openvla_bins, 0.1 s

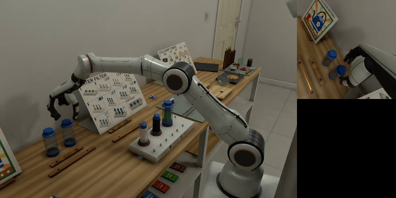R -396 81 1136, 0 90 44, -99 -5 11, 66, tips 21 23 176, 34 110 178, 9 110 178, -14 57 94, -30 55 85. Base. Camera 1517, 0 -90 -44

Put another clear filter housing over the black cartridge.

127 133 131 128 128 128 123 128 128 128 128 128 128 128 128 128 128 128 128 128 128 128 128 128 128
